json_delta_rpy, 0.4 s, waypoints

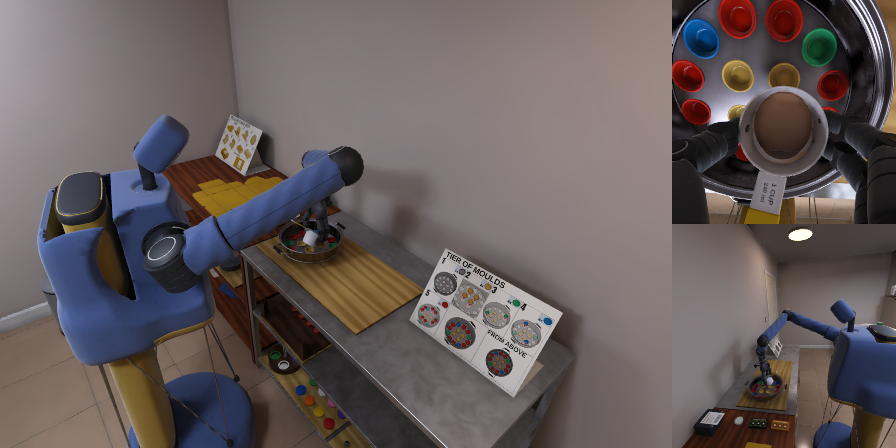R 663 145 101, -12 -3 -99, 23 -97 0, 71, tips 0 -49 177, 15 45 178, -15 43 178. Base. Camera 60 -1252 1093, 39 76 -52, 90 -44 2

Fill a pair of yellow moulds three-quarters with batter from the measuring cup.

{"arm": {"position": {"x": 3.9, "y": 1.3, "z": -0.9}, "rotation": {"roll": -1.6, "pitch": 6.0, "yaw": -0.1}, "grip": 0.37, "thumb": {"thumb_x": 0.0, "thumb_y": 9.8, "thumb_z": -0.9}, "index": {"index_x": 0.0, "index_y": -8.0, "index_z": -0.9}, "middle": {"middle_x": 0.0, "middle_y": -7.0, "middle_z": -0.9}}}
